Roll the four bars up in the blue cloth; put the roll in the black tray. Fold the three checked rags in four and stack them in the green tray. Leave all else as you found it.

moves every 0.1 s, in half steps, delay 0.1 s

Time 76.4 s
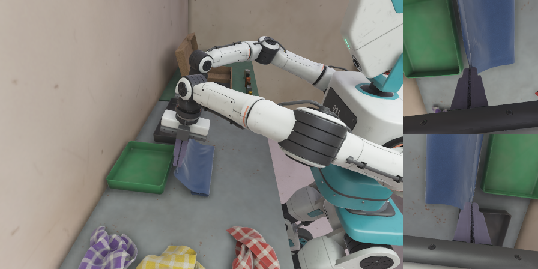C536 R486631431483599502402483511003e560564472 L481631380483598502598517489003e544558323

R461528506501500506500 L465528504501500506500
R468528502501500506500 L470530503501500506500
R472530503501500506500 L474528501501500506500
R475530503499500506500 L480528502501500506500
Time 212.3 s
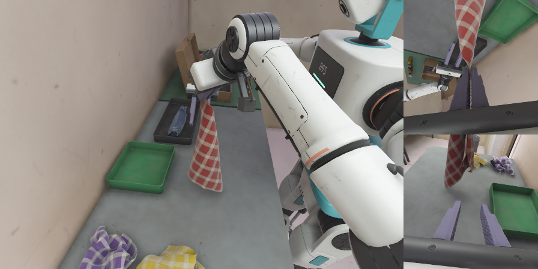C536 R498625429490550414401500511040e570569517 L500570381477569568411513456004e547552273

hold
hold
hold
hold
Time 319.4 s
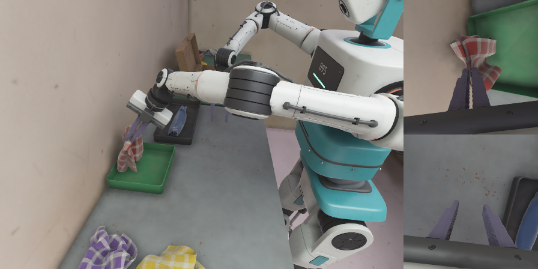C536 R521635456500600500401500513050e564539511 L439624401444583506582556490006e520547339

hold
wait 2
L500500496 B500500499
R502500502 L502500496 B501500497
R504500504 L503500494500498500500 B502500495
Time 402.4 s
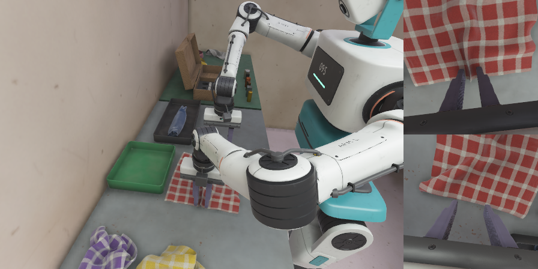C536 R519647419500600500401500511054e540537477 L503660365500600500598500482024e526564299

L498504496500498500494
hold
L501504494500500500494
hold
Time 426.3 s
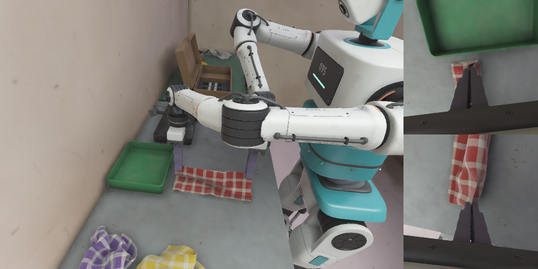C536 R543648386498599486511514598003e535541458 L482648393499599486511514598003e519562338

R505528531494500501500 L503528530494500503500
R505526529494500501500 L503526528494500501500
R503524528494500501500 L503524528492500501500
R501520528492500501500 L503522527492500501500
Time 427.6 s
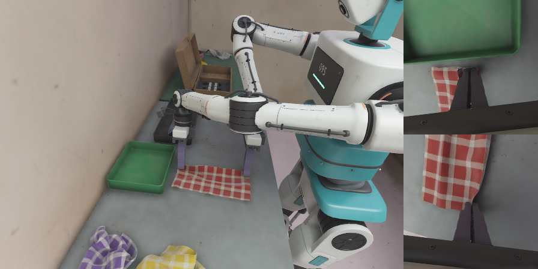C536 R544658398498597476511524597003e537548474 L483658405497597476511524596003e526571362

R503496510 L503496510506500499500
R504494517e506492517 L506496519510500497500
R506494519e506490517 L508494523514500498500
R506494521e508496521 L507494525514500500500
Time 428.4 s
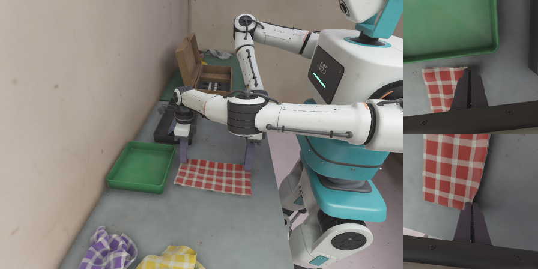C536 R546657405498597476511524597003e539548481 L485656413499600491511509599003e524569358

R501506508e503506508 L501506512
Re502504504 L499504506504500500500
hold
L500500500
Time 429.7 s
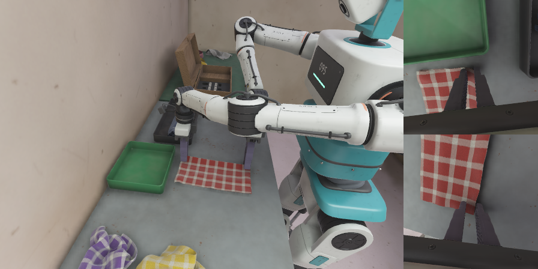C536 R546657408497597476511524596020e542550487 L485657417499600495511505599015e525570360

R503468512518500498500 L500468514508500501500
R502468514518500498505 L501468508506500501505
R498474514514496498500 L502474500504496498500
R496484514510492499510 L503484490502492498505
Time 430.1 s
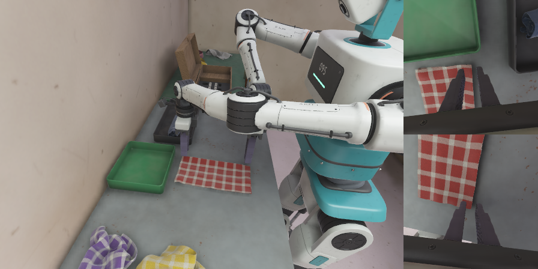C536 R547651411498599488511512599020e540543482 L486651420499600499511501599025e524567358

R494488513508488501500 L504488478500488500500
R492490515508482501505 L506488468500482500505
R488490515506476501500 L508490461500476500500
R486492515506472501505 L511492457500472498505
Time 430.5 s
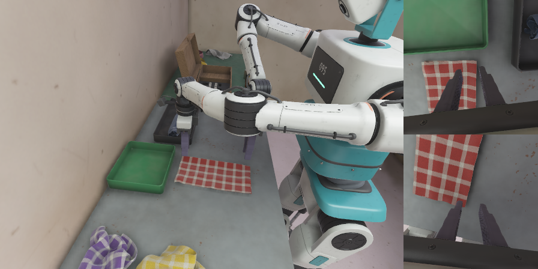C536 R546647415499600495502505600035e541539481 L487647416500600500502500600035e522565351

R484492516506468501500 L513492451500468498500
R482492514504466500505e504488498 L516492449500466500505e490480445
R479494512504466500500e504486502 L515494451498466500500
R479496512504466500505e502494500 L515496453498464498505
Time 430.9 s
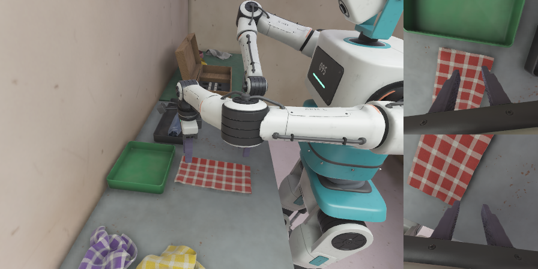C536 R542646418500600498478502598045e542536482 L490646406499600500479499598045e519561338

R479498510502466500500e502500500 L517498458500464498500
R479498506502466500500 L518500464500466500500
R477500504500466500500 L520500468500468500500
R474500499500466500500 L521500472500468498500
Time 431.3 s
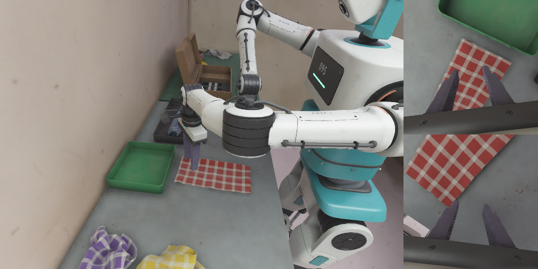C536 R538645420500600500454500589050e542535482 L493645397500600500454499589050e519559328

R470502497500466500500 L525502473498466498500
R468502494500466500500 L529504473498464500500
R468504494500464500500 L531504475500464500500
R468504494500464500500 L530502479500466500500
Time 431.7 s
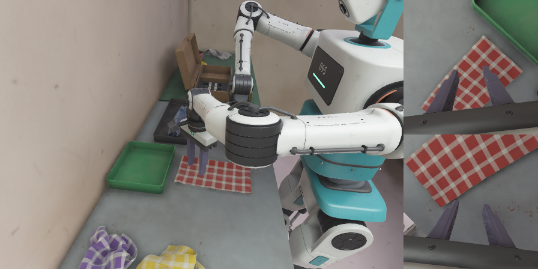C536 R532645419500600500433500574050e542537482 L499645391500600500433500574050e520558321

R469504492500466500500e493504487 L528504483500466498500
R471504493500466502500 L525504489500466498500
R473504493500466502500 L525506493498466500500
R475506491500464500500 L524506499498464500500
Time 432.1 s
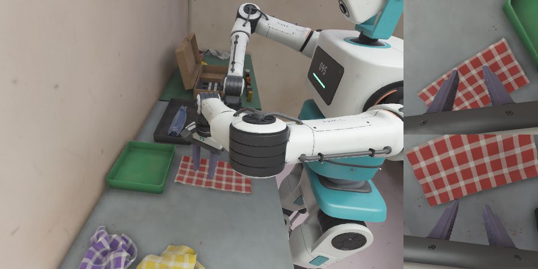C536 R525646418500600500416500554050e540539480 L505646387500600501416500554050e520558316

R475506491500464500500 L524506501500464498500
R477506489500464500500 L522508498500464498500
R479508492500466502500 L520508498500466500500
R481508492500470502500 L518506500500470500500
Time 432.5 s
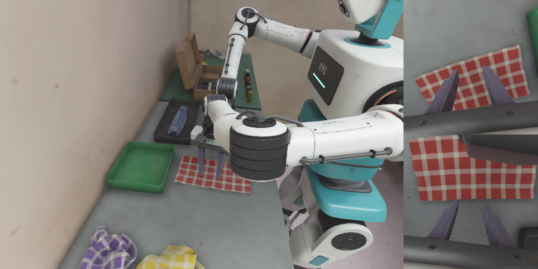C536 R520647416501600500404501529050e539542478 L510647387500600500404500529050e521559315

R487504492500476500500 L514504500500478500500
R491502495500484500500 L508504501500484500500
hold
hold
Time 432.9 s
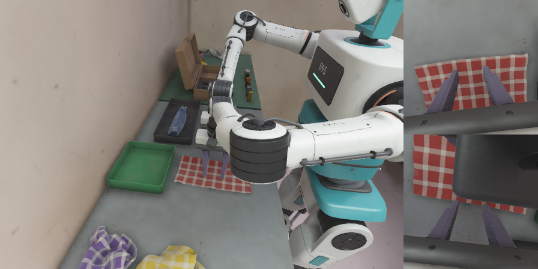C536 R516648414500600500401500511050e538544476 L513649386500600500401500512050e521560315

hold
R500508498500502500500e497498490 L498508498500502500500
R500520496500504500500 L498520496500504500500
R499530494500504500500 L497530492500504500500
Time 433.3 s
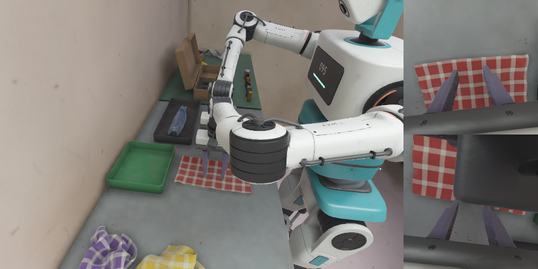C536 R516649414500600500401500511050e538544476 L513649387500600500401500511050e521560315

R501536494500506500500 L495536491500506500500
R501534494500506500500 L495534493500506500500e500508504
R501530494 L498530496500504500500e500506504
R500522498500502500500 L498518498e500506502
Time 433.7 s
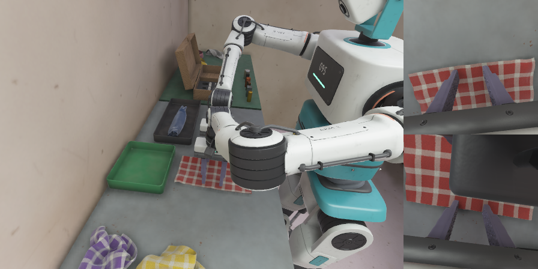C536 R516656413500600500401500515050e536548473 L512656385500600500401500515050e521563315

R500512500 L500510498e500506502
R500506500 L500504500e500504502
R500504500 L500502502e500502502
Le500502502
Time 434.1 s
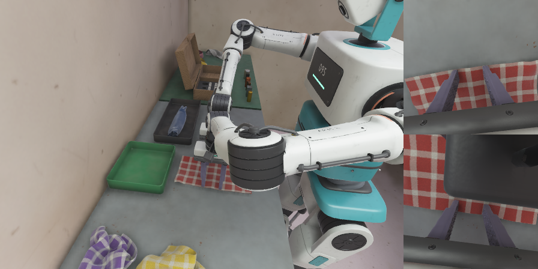C536 R516659412500600500401500516050e536551472 L512659384500600500401500516050e521564315

L500502500
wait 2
R500502500500500500493 L500502500500500500493
hold
L500502500500500500493
hold
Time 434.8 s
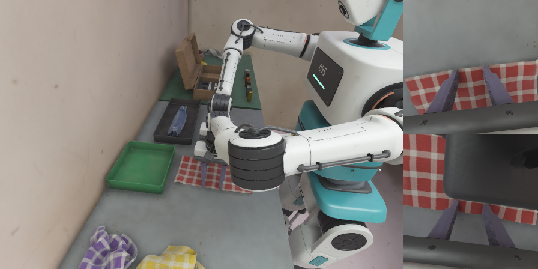C536 R516660412500600500401500516047e536551472 L512659385500600500401500516050e521564315

hold
hold
R500502500500500500495 L500502500500500500494
hold
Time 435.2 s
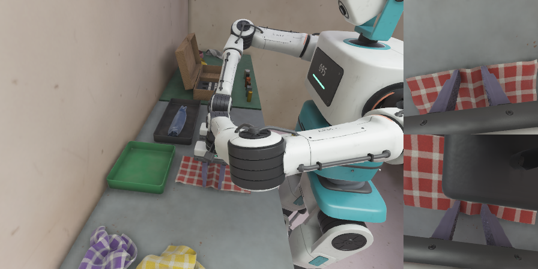C536 R516659412500600500401500516038e536551472 L512659385500600500401500516037e521564315

hold
hold
R500502500500500500493 L500502502500500500495
hold
hold
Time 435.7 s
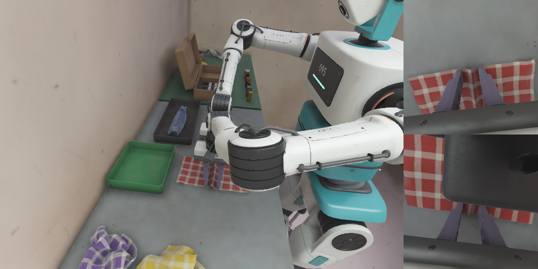C536 R516659412500600500401500516031e536551472 L512659385500600500401500516032e521564315

hold
R500502498500500500495 L500502500500500500494
hold
hold
hold
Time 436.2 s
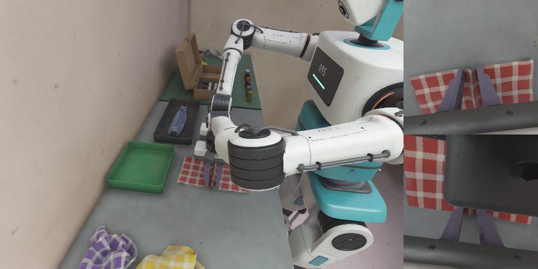C536 R516659412500600500401500516026e536551472 L512659385500600500401500516027e521564315

hold
hold
R500502500500500500495 L498502500500500500495
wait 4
L500502500
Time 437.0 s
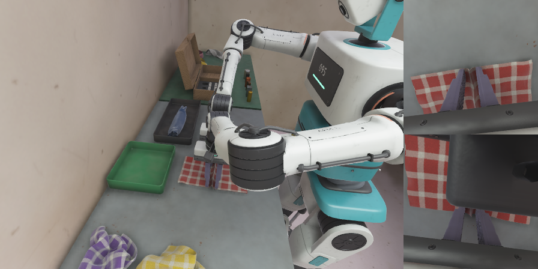C536 R516660412500600500401500516022e536551472 L512659385500600500401500516022e521564315

R500502500500500500495 L500502500500500500494
hold
hold
hold
R500502500500500500494 L500502502500500500495
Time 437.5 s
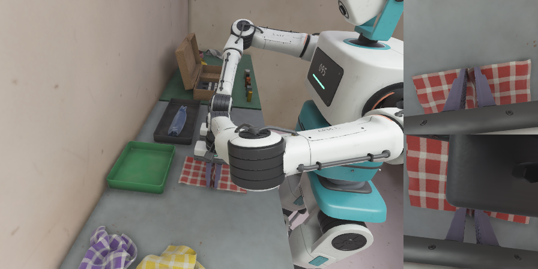C536 R516660412500600500401500516017e536551472 L512659385500600500401500516017e521564315

hold
L500500500
hold
R500500500500500500494 L498500500500500500494
R500500500500500500494 L498500500500500500494
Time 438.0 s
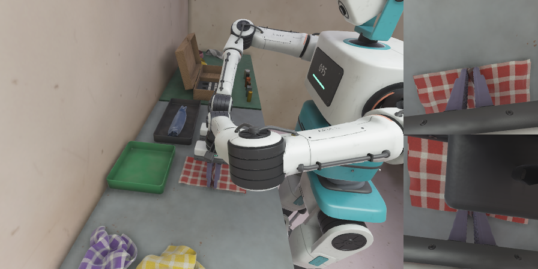C536 R516660412500600500401500516012e536551472 L512659385500600500401500516012e521564315

hold
hold
L500502500
R500500500500500498490 L500502500500500500490
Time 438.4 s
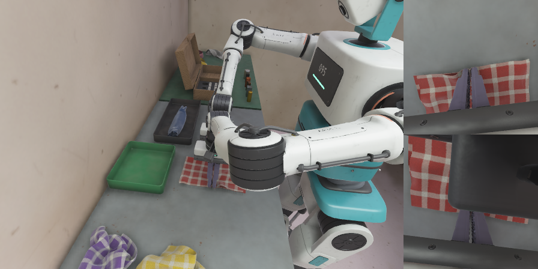C536 R516659412500600500401500516005e536551472 L512659385500600500401500516005e521564315

hold
R500500500500500500500
hold
hold
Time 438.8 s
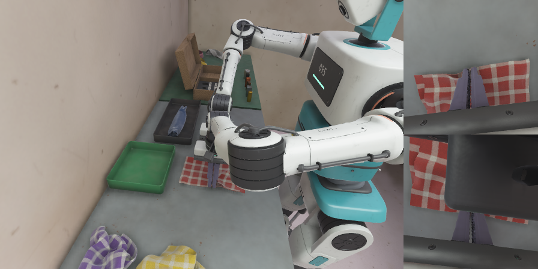C536 R516659412500600500401500516005e536551472 L512659385500600501401500516004e521564315

hold
hold
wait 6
R500492500 L500492500
R500480500 L500480500
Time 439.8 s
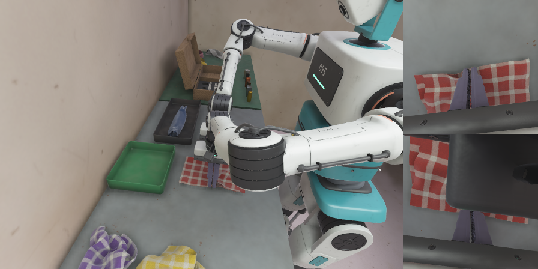C536 R516659412500600500401500516005e536551472 L512659385500600501401500516004e521564315

R500464500 L500466500
R500452500e506464505 L500454500
R500446500 L500444500
R500442500 L500440500
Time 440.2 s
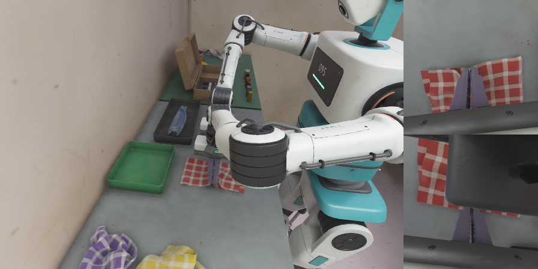C536 R516652412500600500401500516005e537546473 L512652385500600500401500516004e521560314

R496436502 L494436499
R488428503502500502500 L488428503500500502500
R478422502501500506500 L477422504499500506500
R470418503501500508500e516454504 L470418503499500508500
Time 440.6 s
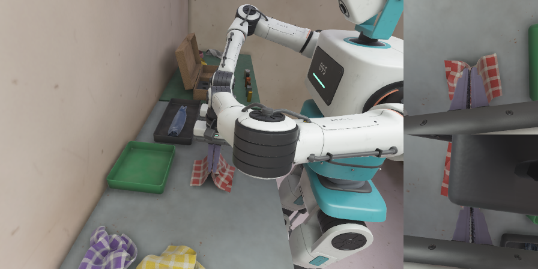C536 R515638412499600500401499516005e539538476 L511638385499600501401499516004e521553312

R463426504501500508500e514458500 L463426504501500510500
R459440504501500510500 L459440504501500510500
R453456503501498510500 L453456503501500510500
R447468502503498512500 L450468500501498512500
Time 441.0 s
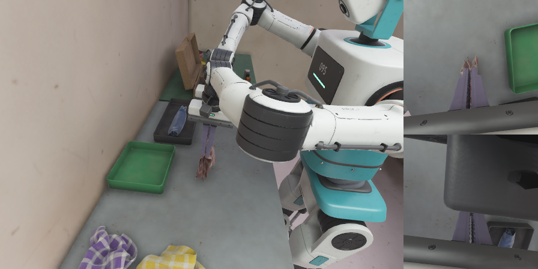C536 R508622413492600501402492516005e542530477 L503622386492600501402492516004e522545312

R438476499502498514500 L440476497502496514500
R430480496502496516500 L432480496502496516500
R424482496502496516500e494496477 L428482496502498516500
R422486497502496516500e493498473 L424484496502498516500
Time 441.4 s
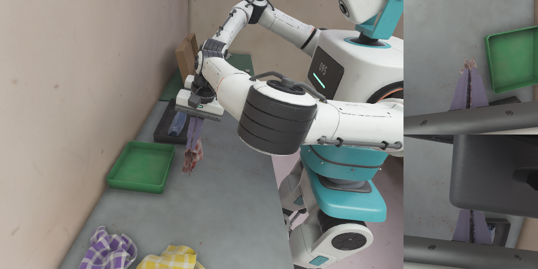C536 R494616413483598502403482514005e542529474 L491616386483598502403483514004e523543312

R420488499502498518500e491504477 L424488498502498516500
R421494503502498518500e490510481 L423494504502498518500
R417502507502498518500e488516479 L419502507502500518500
R413510508502500518500e487522476 L413510508502500518500
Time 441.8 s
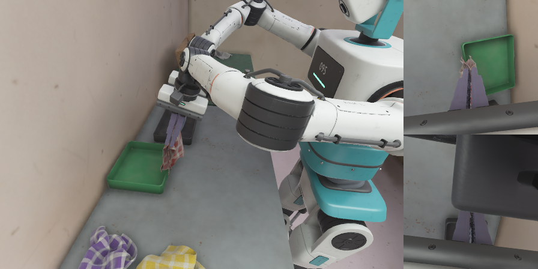C536 R477614413471596503405471512005e540530469 L474613385471596503405471512004e522543314

R406516510502500520500e485530476 L406516510502500520500
R402520511502500520500e485534472 L402522511504500521500
R406524512502500520500 L406524512504500521500
R415524509502500518500 L417524509502500518500
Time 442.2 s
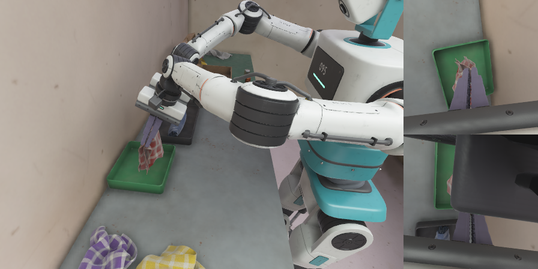C536 R457617415459591504410458511005e536536463 L454617388459591504410458512004e520547320

R437518507502500514500 L437518507500500514500
R457512505501500510500 L459512506501500510500
R480506502 L480506502
L494502501
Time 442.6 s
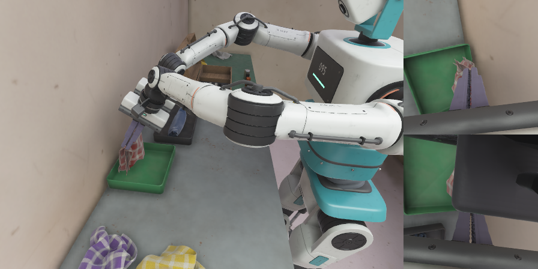C536 R443621416450586506414450510005e534544458 L440621389450586505414450511004e519552326

R500500500 L500500500
hold
hold
hold
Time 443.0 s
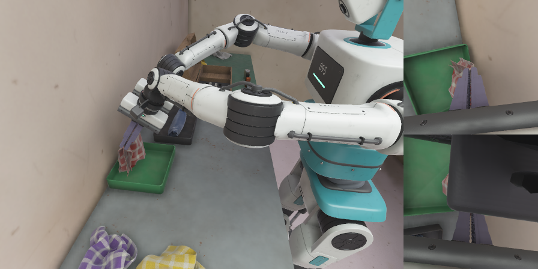C536 R442621416449586505415449510005e534544458 L439621389449586505415449511004e519552327

hold
hold
hold
hold
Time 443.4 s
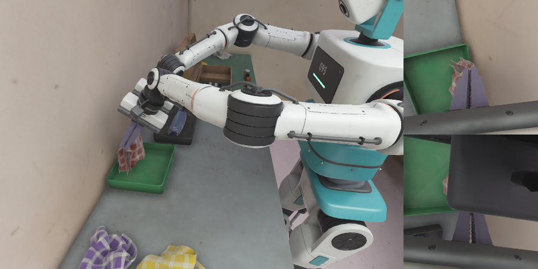C536 R442621416449586505415449511005e534544458 L439621389449586505415449511004e519552327

hold
hold
L498500500
R494506503502500502500 L492506503500500502500
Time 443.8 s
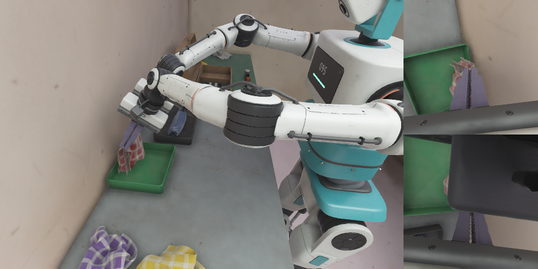C536 R442621416449586505415449511005e534544458 L439621389449586505415449511004e519552327

R485512506502500504500 L485512506502500504500
R477518508499500506500 L479518508501500506500
R473518507499500506500 L475520507501500506500
R473516505501500506500 L473516505501500508500
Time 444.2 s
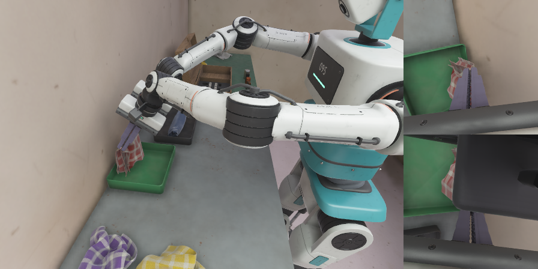C536 R439624417447585506416447510005e533547457 L436623390447585506416447511004e519554329

R473514503501500508500 L473514503501500508500
R478514502501500508500 L477514504501500508500
R484514502501500506500 L484514502
R498518502 L500518500
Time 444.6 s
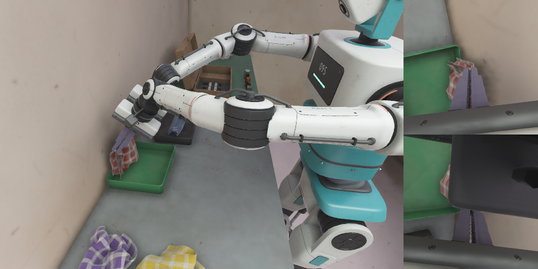C536 R434627418443582506419443510005e533552454 L431627391443582506419442510004e519557332

R514524498500500498500e500502502 L514524498498500498500
R527528497499500494500e499498506 L525528497499500494500
R532528498499500492500e501496510 L533530496499500492500
R535532496499500490500 L537532496499500490500
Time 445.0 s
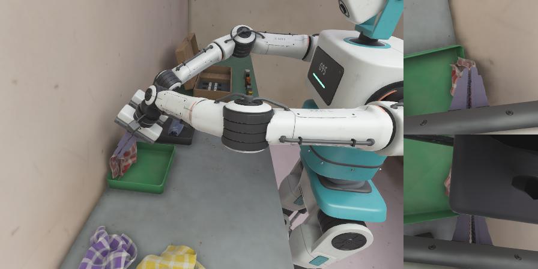C536 R436632418444583506418444510005e533553454 L433632391444582506418443511004e519559331

R535534496499500488500 L537534496499500488500
R539538496500500486500 L537538496498500486500e502502496
R539538496498500484500 L539538496498500484500
R539538496498500484500 L539536496498500484500
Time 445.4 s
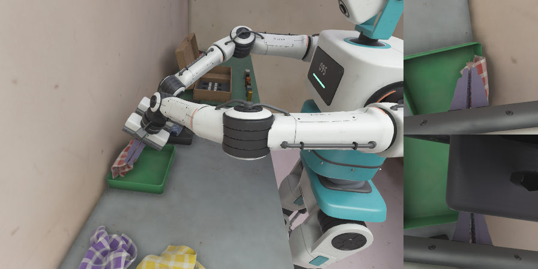C536 R444639417451587506414451510005e533554456 L441639390451587505414451511004e519561330

R539536494498500484500 L541538494498500482500
R539534496498500484500 L537534496498500484500
R537532496498500484500 L535530496498500484500
R533530496498500484500 L534528498498500482500
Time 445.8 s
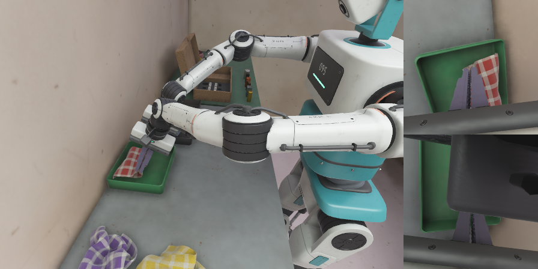C536 R452647416462592504408462511005e533557457 L449647389462592504408462512004e519563330

R531526495498500482500 L533526496498500482500
R530524497498500482500 L530526497500500484500
R528522497500500484500 L528524497500500484500
R523518496499500488500 L520516498497500488500
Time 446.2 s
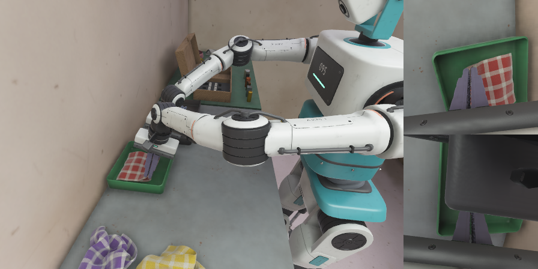C536 R459653415474597502404474512004e533562456 L456653388474597503404474512004e519566331

R514512498499500492500e501502492 L514512498499500492500
R508508501 L508506499
R502504500500500498500 L502502498500500498500
hold
